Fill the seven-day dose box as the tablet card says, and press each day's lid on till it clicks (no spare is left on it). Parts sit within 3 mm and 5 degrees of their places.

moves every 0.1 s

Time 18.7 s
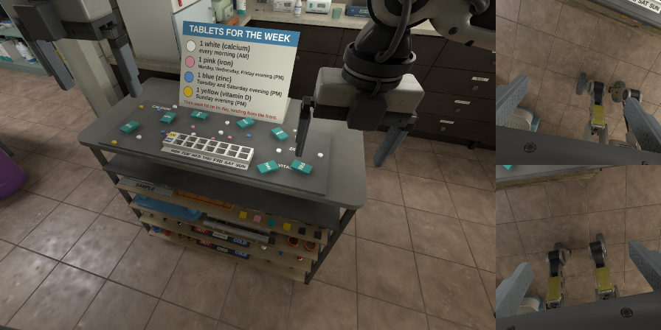C548 R538562313500600500598500482110e601516281 L444544333500600500598500482110e395491280

hold
B500500503
B500500511
B500500521
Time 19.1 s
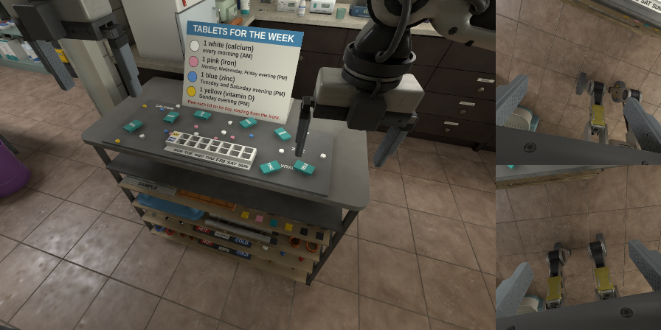C548 R537562313500600500598500482110e602516280 L443544333500600500598500482110e395491281

B500500532
R499500500 L499500500 B500500541
B499500550
L499500499 B499500558
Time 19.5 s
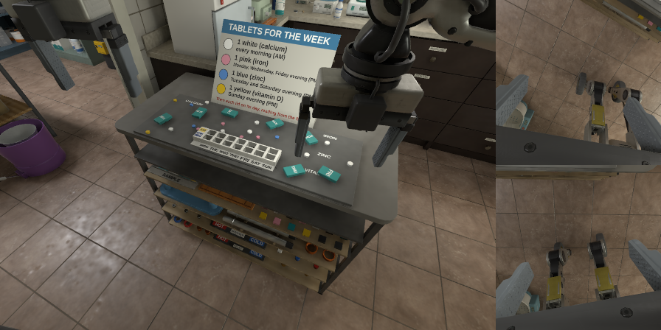C548 R537562313500600500598500482110e602516279 L443544333500600500598500482110e396491282

L499500499 B499500565
B500500570
R499500501 B500500574
B500500577
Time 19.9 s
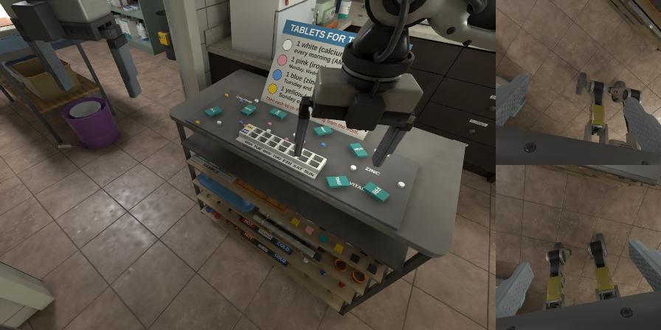C548 R537562314500600500598500482110e603516278 L443544333500600500598500482110e396491283

B499500578
B499500578
B499500576
B499500573
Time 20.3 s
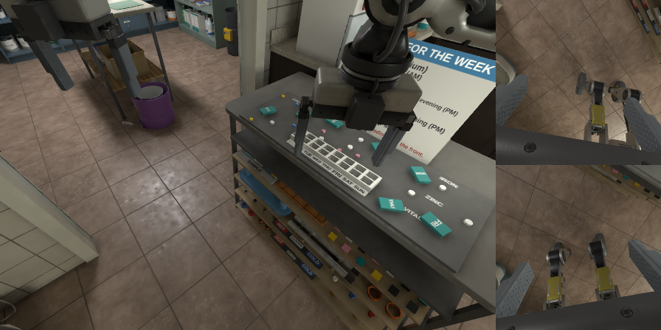C548 R537562314500600500598500482110e603516279 L443544333500600500598500482110e396491283

B500500568
B500500562
R501500500 B500500554
B499500546
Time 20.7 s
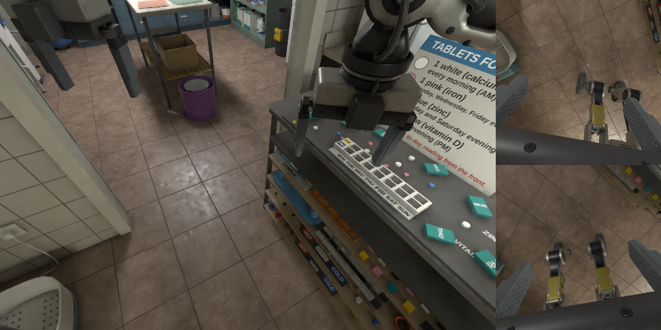C548 R537562314500600500598500482110e602516280 L443544333500600500598500482110e396491281

B499500537
B500500528
R501500500 B500500517
L502500501 B501500507
